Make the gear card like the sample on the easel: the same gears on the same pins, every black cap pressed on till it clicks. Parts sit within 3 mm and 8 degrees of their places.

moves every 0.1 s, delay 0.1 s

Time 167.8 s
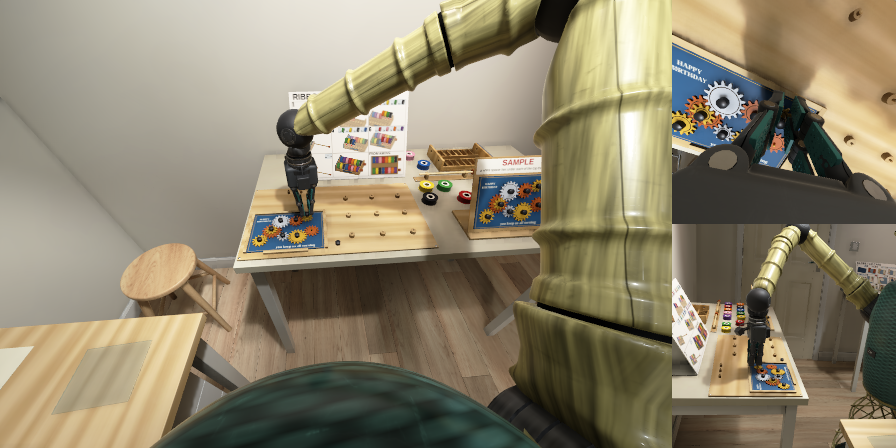C545 R478613384501600500597499524013e575497347

R500505500
R500505500
hold
hold
R500500500
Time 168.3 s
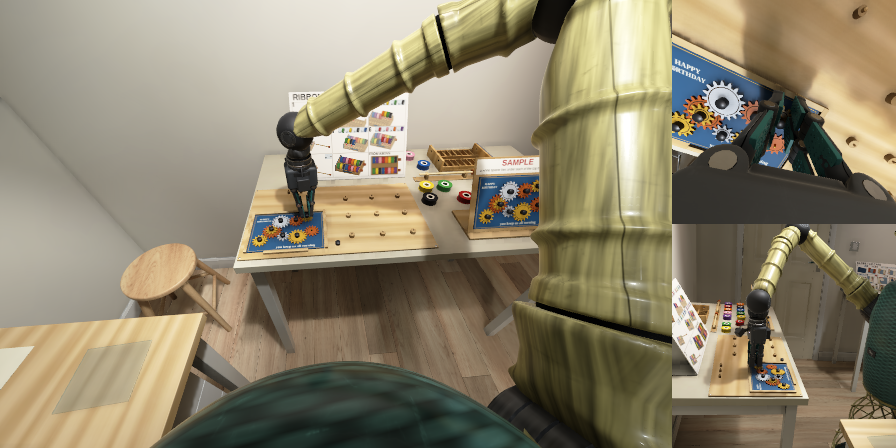C545 R478614384501600499597499524012e574497347

R500496500e504501499
R500495500e504501500
Re502500500
hold
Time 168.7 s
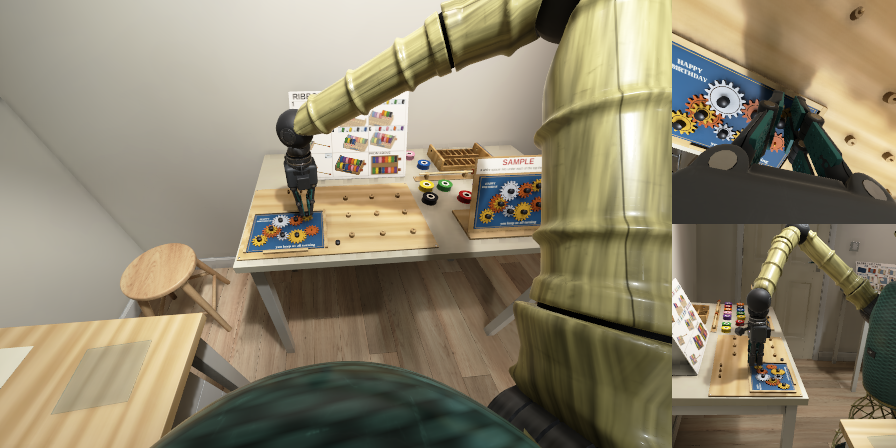C545 R478613384501600500597499524012e575498347

hold
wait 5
R500501499
R500502499
R500504500
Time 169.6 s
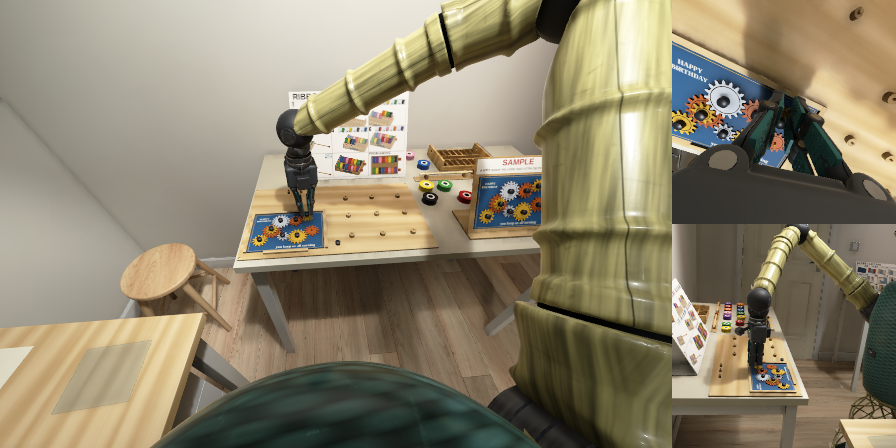C545 R478613384501600500597499524012e575497347

R499505500
R499504500
R500505500
hold
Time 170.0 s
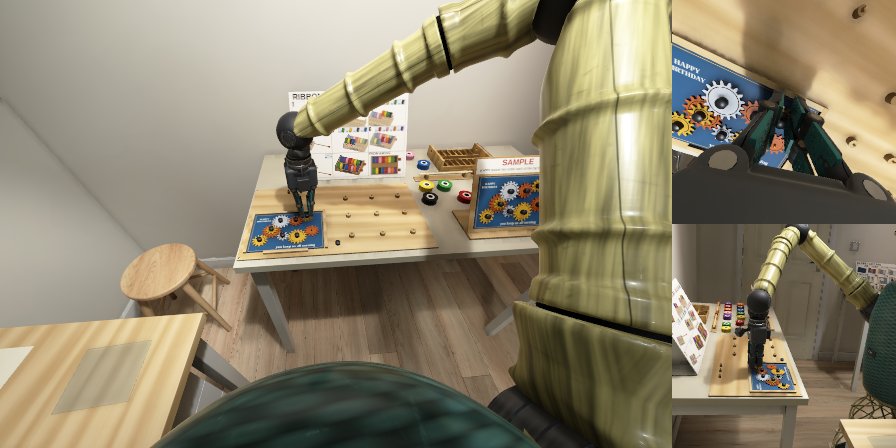C545 R478614384501600500597499524012e575498347

hold
R500500500
R500496500
R500495499
